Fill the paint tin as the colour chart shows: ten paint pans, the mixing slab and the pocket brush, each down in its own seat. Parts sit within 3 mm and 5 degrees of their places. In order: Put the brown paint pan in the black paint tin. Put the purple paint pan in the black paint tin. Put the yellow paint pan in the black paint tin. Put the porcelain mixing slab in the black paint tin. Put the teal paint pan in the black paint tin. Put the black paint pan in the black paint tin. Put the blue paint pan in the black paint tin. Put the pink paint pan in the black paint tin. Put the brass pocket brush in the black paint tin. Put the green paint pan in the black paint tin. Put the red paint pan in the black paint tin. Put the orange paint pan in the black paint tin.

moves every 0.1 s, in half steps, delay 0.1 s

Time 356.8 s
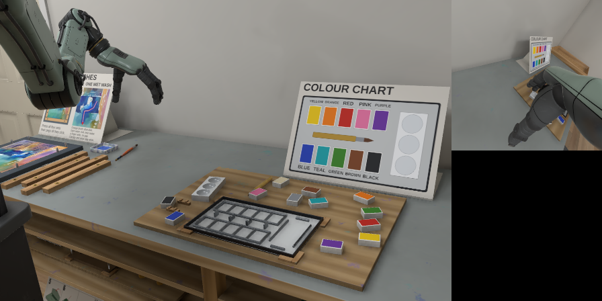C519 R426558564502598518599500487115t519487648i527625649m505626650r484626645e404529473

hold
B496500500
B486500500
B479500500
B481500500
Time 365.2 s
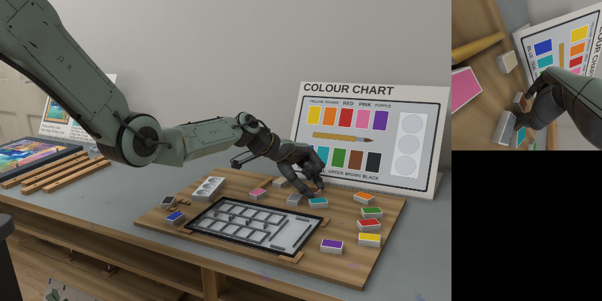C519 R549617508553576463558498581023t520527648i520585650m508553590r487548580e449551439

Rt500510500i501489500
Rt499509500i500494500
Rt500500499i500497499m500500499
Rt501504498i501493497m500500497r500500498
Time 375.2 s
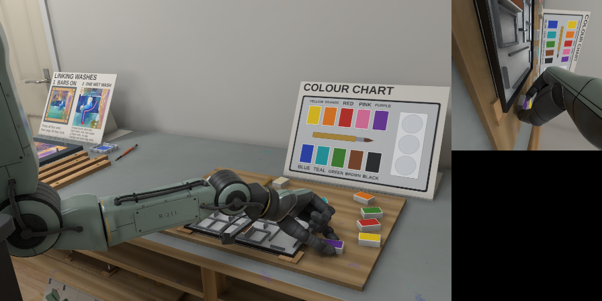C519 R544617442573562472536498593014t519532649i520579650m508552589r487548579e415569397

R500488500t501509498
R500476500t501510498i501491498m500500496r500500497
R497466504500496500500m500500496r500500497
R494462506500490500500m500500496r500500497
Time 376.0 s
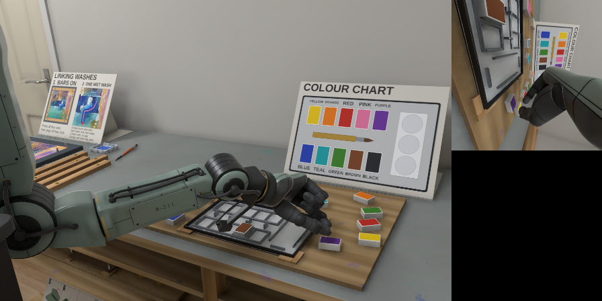C519 R541608446577562483522498597000t521542646i522568648m508552579r487549571e413569396

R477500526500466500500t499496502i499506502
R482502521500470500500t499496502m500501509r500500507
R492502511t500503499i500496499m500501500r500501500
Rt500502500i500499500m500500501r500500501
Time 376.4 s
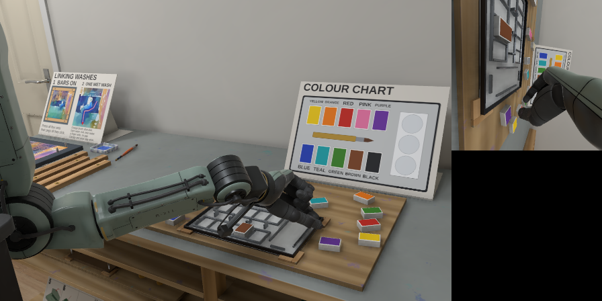C519 R537607451579562501499499600006t520538648i521573650m508552589r487548579e413569396

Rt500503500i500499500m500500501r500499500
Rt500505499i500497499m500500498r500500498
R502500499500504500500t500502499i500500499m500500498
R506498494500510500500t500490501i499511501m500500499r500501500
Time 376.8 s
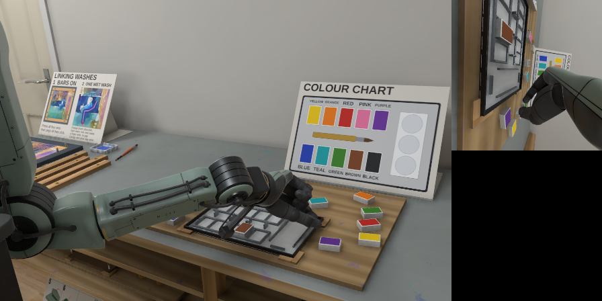C519 R537608451578562501499499600001t520542648i521571649m508552589r487548579e413569396

R512498489500518500500t500477502i498522502m500500502r500500502
R518498486500526500500t500477501i498522501
R521502484500530500500
R523506483500532500500
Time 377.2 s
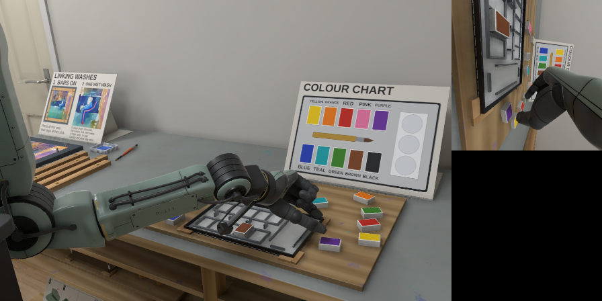C519 R540607448577562489515499599032t520521649i520592650m508552589r487549579e413569396

R519514485502528499500
R513520491501518497500
R506518494499510498500
R501508497
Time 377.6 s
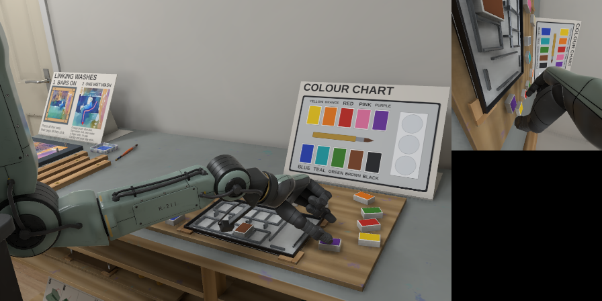C519 R544610445575562476532498595037t520517649i519595650m508552589r487549579e415569397

hold
hold
R500502500t500502500
R500516500t500506500i500496500
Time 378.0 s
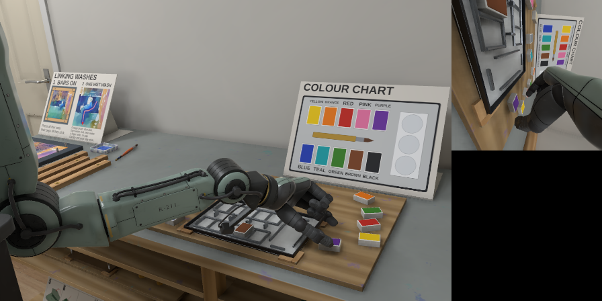C519 R544611445575562475533498594037t520517649i519595650m508552589r487549579e415569397

R499528498t500509500i500493500
R497528499t500510500i501490500
R498518501t500510500i501489500
R500510500t500509500i501489500
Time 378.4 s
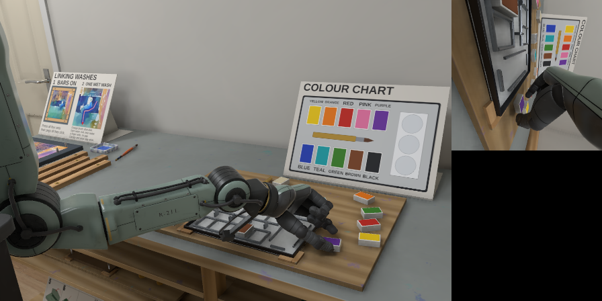C519 R544616444575562475533498594025t520526649i520589650m508552589r487549579e415569397

Rt500509500i501489500
R500500500t500500499i500498500
Rt500503499i500496499m500500499r500500499
Rt501507498i501492498m500500496r500500496
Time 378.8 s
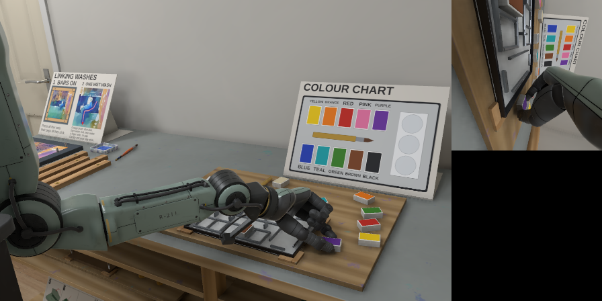C519 R544617444575562475533498594014t520533649i521579650m508552589r487549579e415569397

Rt501509498i501492498
R500498500t500511498i501490498m500500496r500500496
R500488500m500500496r500500497
R498476501m500500496r500500497
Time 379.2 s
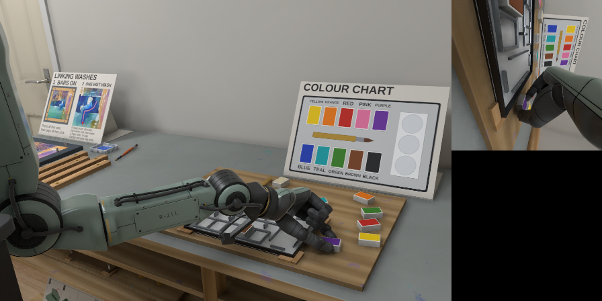C519 R544617445575562475533498594012t520534648i521578650m508553585r487549575e415569397

R497466504500496500500t501510498m500500496r500501497
R494462506501492502500
R488468511501484502500m500500496r500501497
R482478517498474501500
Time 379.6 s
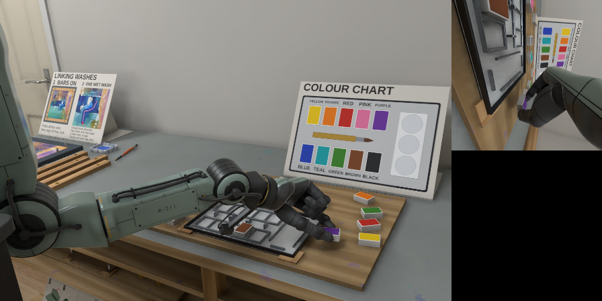C519 R543610445575562478530498595012t519534649i520578650m508553580r487550571e414569397

R479488520500468500500m500501497r500501497
R476496524500464500500
R476500524500462500500
R477500526500462500500
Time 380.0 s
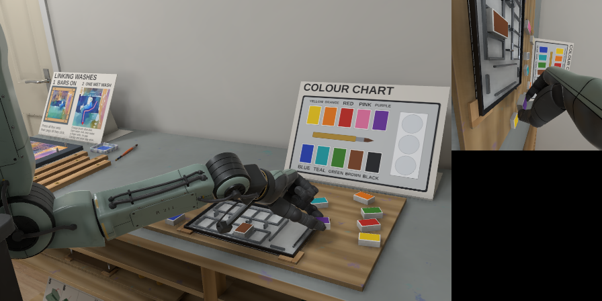C519 R538607451578562495508499600013t519534649i520578650m508554576r487551568e413569396

R477500526500462500500
R477500526500460500500
R476500524501460502500
R477502526501462502500
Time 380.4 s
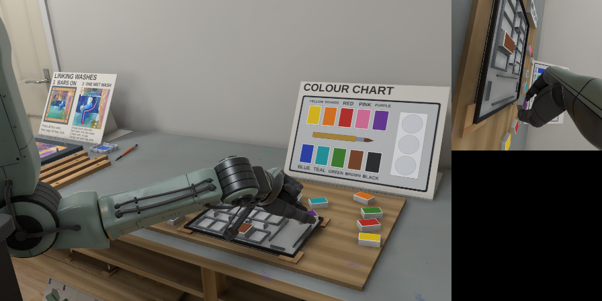C519 R533607457577562518478499598013t519534649i520578650m508554576r487551568e416569397

R479502525501462502500
R477502526501462502500
R480500526500462500500
R480502526498460501500
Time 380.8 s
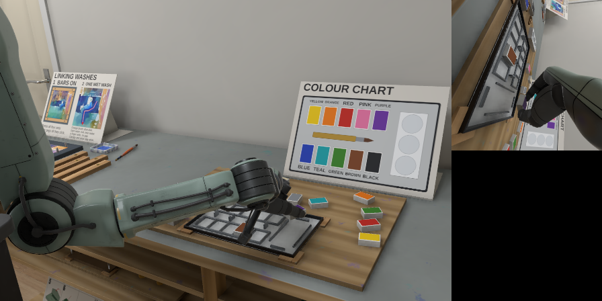C519 R527607465567562542448498586013t519534649i520578650m508554576r487551568e424568398

R480500526499460503500
R480500526501462502500
R482506526501464502500
R483510523498468501500
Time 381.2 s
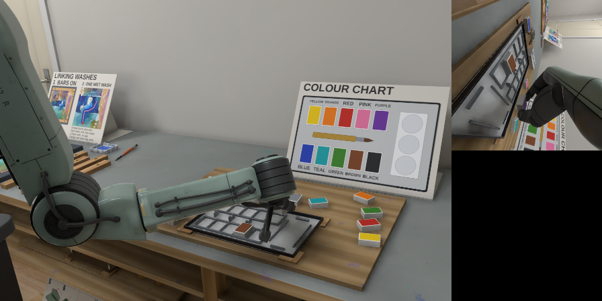C519 R521607471552561559426498567013t519534649i520578650m508554576r487551568e434566401

R487518518498474501500
R491522514499482503500
R497514506
R498504501500498500500
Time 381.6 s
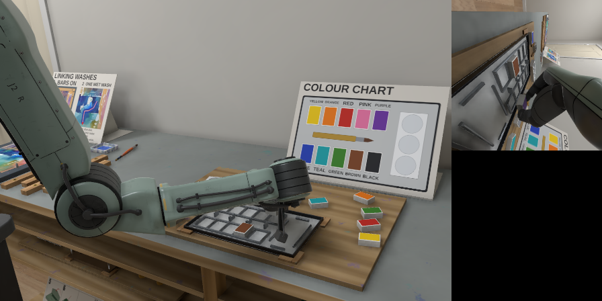C519 R519611475541562567416498554013t519534649i520578650m508554576r487551568e440565403

hold
hold
R500510500
R500522500500498500500
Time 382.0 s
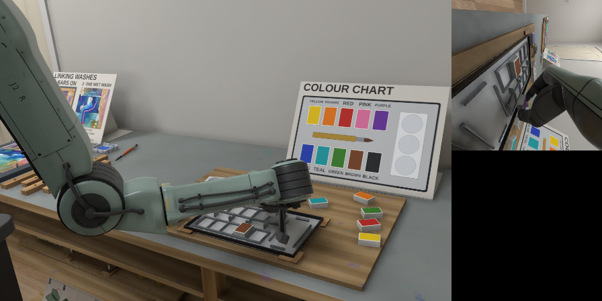C519 R518611475541562567415498553013t519534649i520578650m508554576r487551568e440564403

R501522502
R500516500
R500510500
R500506500
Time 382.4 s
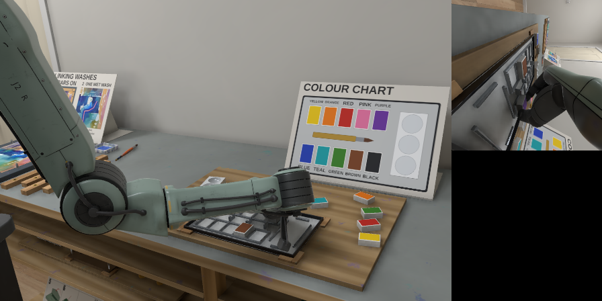C519 R518616475540562568415498552013t519534649i520578650m508554576r487551568e441564403

R500502500
hold
hold
R500500500498500501500t501505499i501495499
Rt501500500i500499500
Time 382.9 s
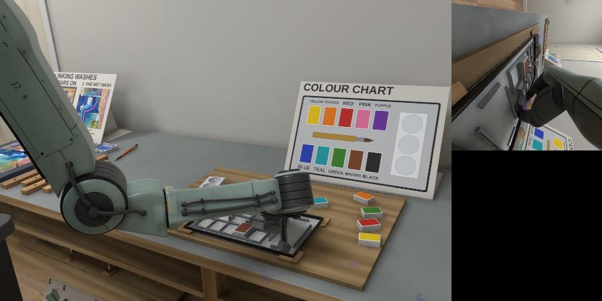C519 R518616475540562567415498552013t519534649i520578650m508554576r487551568e441564403

R500500500498500501500t500499500i500501500
R500500500498500501500
R500500500498500501500t500499500i500501500
R500500500498500501500t500499500i500501500
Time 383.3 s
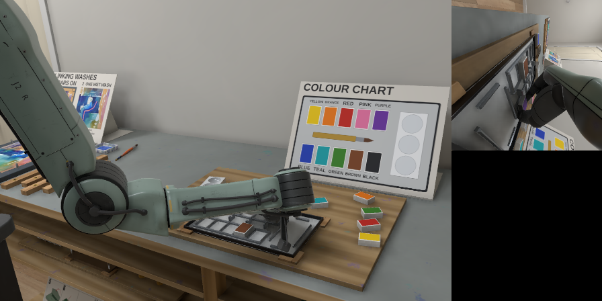C519 R518616475540563567415498552016t519532649i520580651m508554576r487551568e441564403

R500492500502500499500t500495500i499505500m500500501r500500501
R500480500504500498500t500494500m500501504r500498506
R504468498504504498500t500497500m500500507r500499506
R511462494502510499500i500500499m500499506r500499507
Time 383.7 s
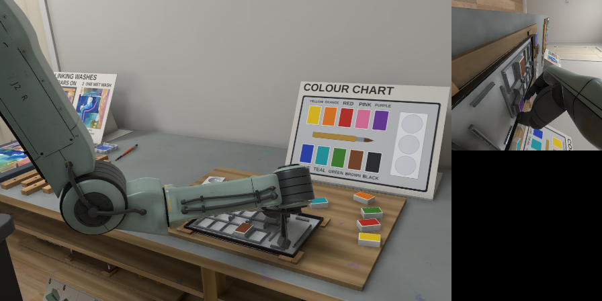C519 R519612475541562567416498553023t519527649i519585651m508554580r487549573e440564403

R520468487500518500500r500499506
R528478480500526500500m500500503r500499505
R533490478502532499500
R540498477502536499500m500500503
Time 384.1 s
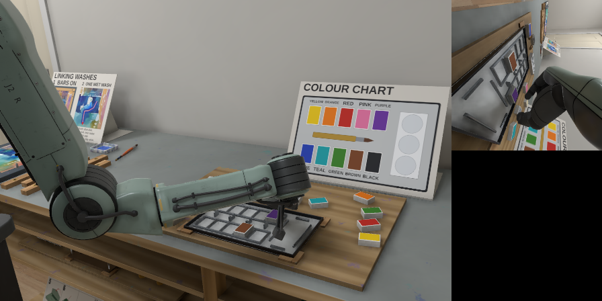C519 R524607472550562560425498566022t519528649i520584650m508553585r487548579e437565401

R543500475499538498500m500500503r500500501
R543500475501538497500
R543500475501538497500m500500502
R543500475501540497500m499500502
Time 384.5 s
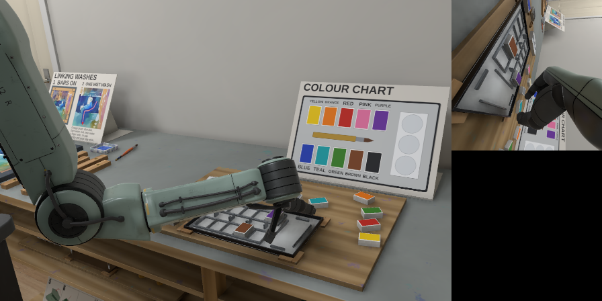C519 R536607465567561541449498586022t519528649i520585650m508553588r487548580e431567400

R544500476501540497500
R544500476499538498500m500500501
R544500476499538498500
R546500476501538497500
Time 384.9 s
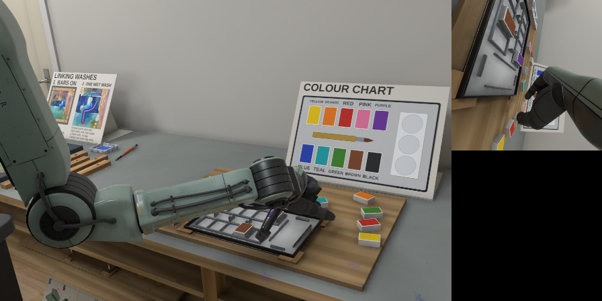C519 R546607458577561520476498597022t519528649i520585650m508553589r487548580e429567399

R546500476501540497500
R547500477499540498500
R547500477499538498500
R547500477499538498500
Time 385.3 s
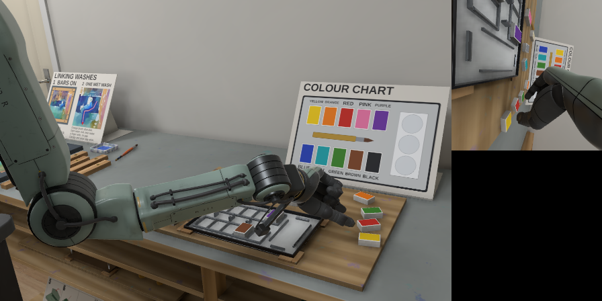C519 R557607452580560497506498600022t519528649i520585650m508553589r487548580e430567401

R543506479499536498500
R540510481499532498500
R531516486499526498500
R522522490500518500500
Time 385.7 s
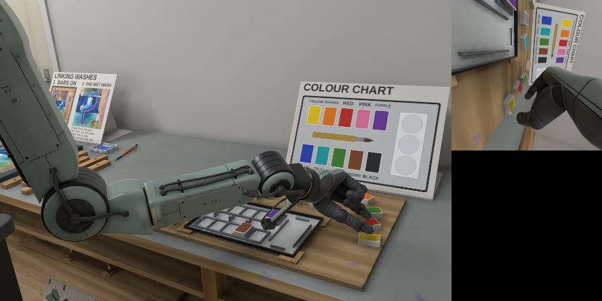C519 R565609447577560479527498596022t519528649i520585650m508553589r487548580e433566402

R512516496
R503504501499502498500
hold
hold
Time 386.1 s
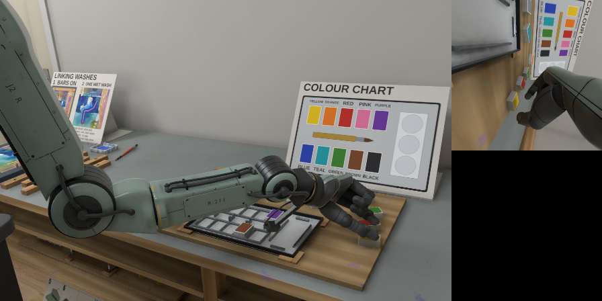C519 R567611446576560475533498594022t519528649i520585650m508553589r487548580e435566404

R500514500
R500528500
R499528498
R500520500
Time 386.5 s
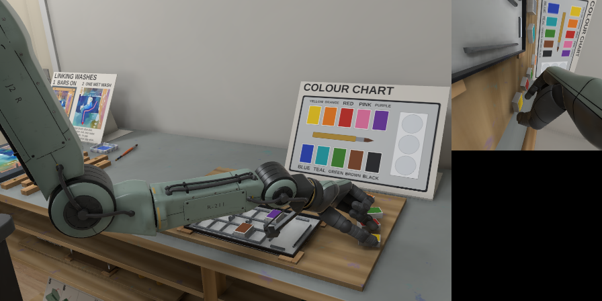C519 R567616446576560475533498594022t519528649i520585650m508553589r487548580e435566404

hold
R498502501
hold
hold
Rt500502500i500499500
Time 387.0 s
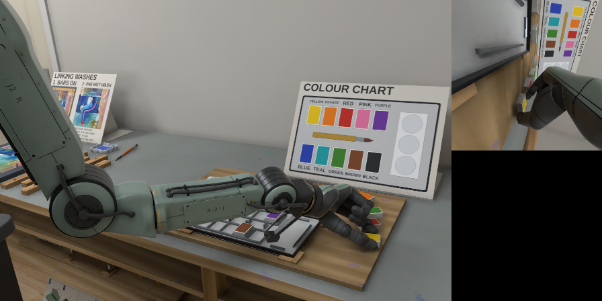C519 R567617446576560475533498594022t519528649i520585650m508553589r487548580e435566404

Rt500506500i500496500
Rt500509500i501492500
Rt500505500i501490500
Rt500501500i500499500
Rt500504499i500498499r500500499
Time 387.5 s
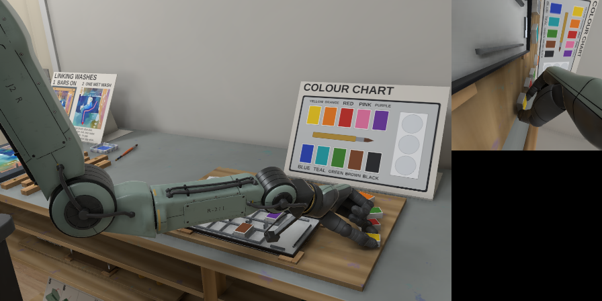C519 R567617446576560475533498594014t519533649i520579650m508553589r487548580e435566404

Rt501509498i501495498m500500497r500500497
Rt501511497i501491498m500499496r500500496
Rr500500496
Ri501490498m500500496r500500496
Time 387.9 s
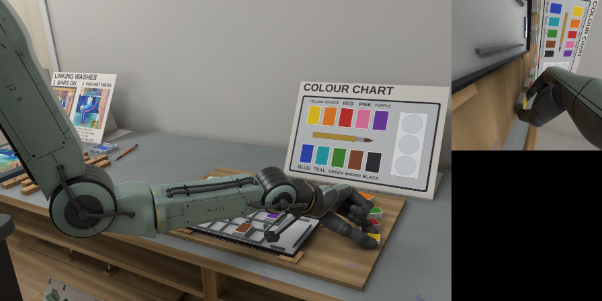C519 R567617446576560475533498594011t519535648i520580650m508552586r487548576e435566404

Rm500500496r500500497
Rm500500496r500500497
Rm500500496r500501497
R500498500
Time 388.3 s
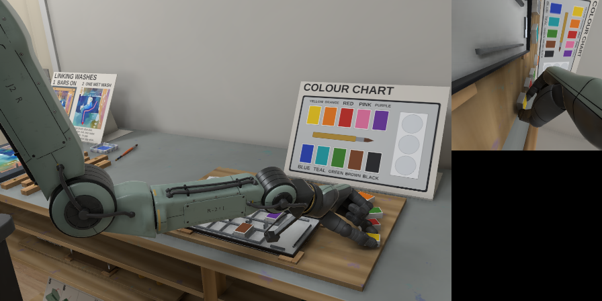C519 R567617446576560475533498594011t519535648i520579650m508552581r487548572e435566404

R500488500m500500496r500501497
R498476501500498500500
R491466505500494500500
R482462509500490500500m500502498r500502499
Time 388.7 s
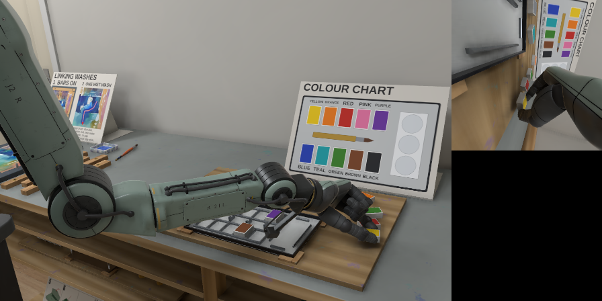C519 R566612447577560476531498595012t519535648i520579650m508552577r487550569e434566403

R465466519500484500500
R447478528500476500500
R434490537500468500500
R427496541500464500500
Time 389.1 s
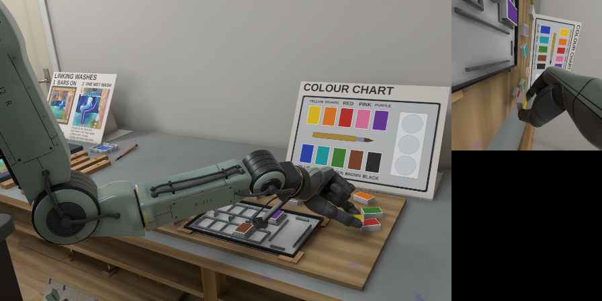C519 R555607453580560490514498599013t519535648i520579650m508554575r487552568e427567401

R423500543500462500500
R424502545501462502500
R426502544501462502500
R426500544500460500500
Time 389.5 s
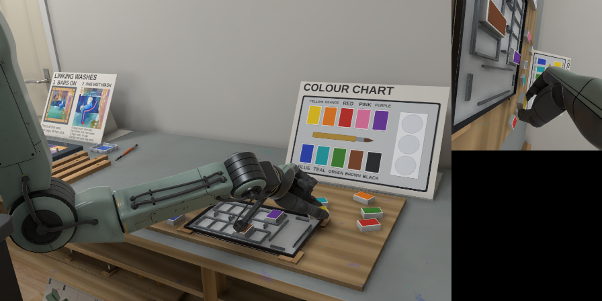C519 R540607462580560510489499599013t519535648i520579650m508554575r487552568e421568399

R426500544500460500500
R426500544501462502500
R426502544501462502500
R427502546501460502500
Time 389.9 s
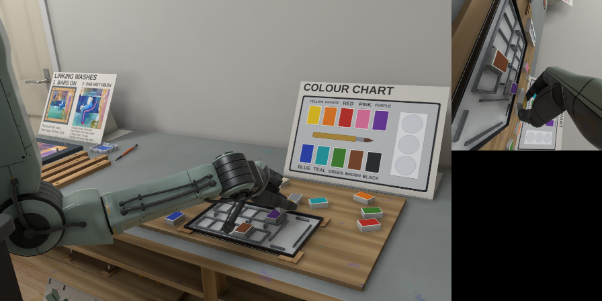C519 R521607474572560535458499591013t519535648i520579650m508554575r487552568e415569397

R427502546501460502500
R427502546501462502500
R429500545501462502500
R429502545501460502500
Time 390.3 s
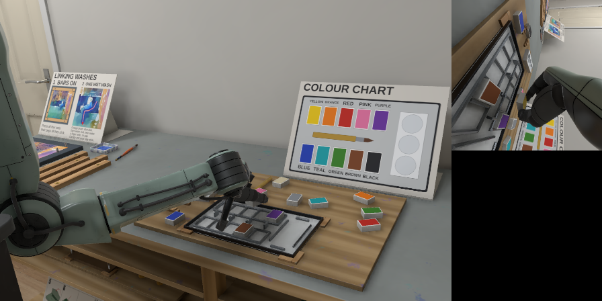C519 R505607485559560554434498575013t519535648i520579650m508554575r487552568e415569397

R432506543500462500500
R439510539498466501500
R453518532499474503500
R468522521501482502500
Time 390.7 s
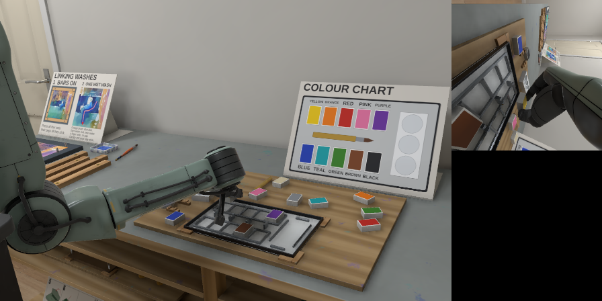C519 R492608493546560566419499558013t519535648i520579650m508554575r487552568e417568399

R483516511501490502500
hold
hold
R500500500
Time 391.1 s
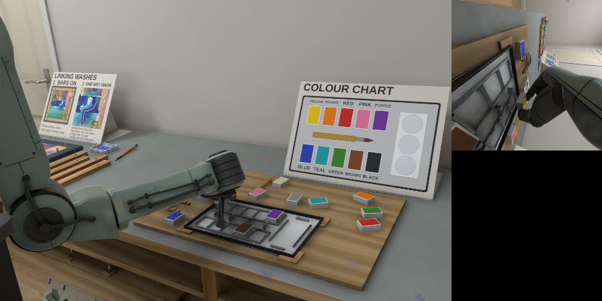C519 R489611495541560569415498553013t519535648i520579650m508554575r487552568e418568400

R500502500
R503512501498502501500
R504522503496504502500
R501522502
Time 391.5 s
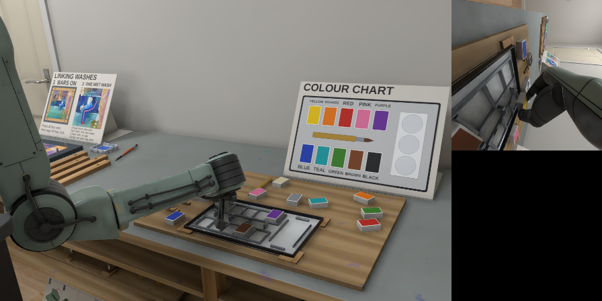C519 R489614496542561567416498554013t519535648i520579650m508554575r487552568e419568400

R500516500
R500510500
R500508500
hold
